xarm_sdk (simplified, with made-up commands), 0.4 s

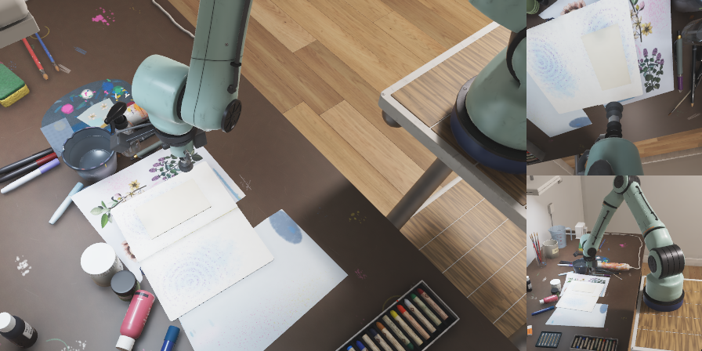R 666 -375 110, 0 0 -100, -11 -99 0, 40. Camera 850 110 843, -32 -44 -84, -80 60 -1
arm.set_servo_cartesian([665.7, -375.5, 110.2, 180.0, 0.0, -6.4])
arm.set_gripper_position(850)

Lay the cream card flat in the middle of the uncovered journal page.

finish()
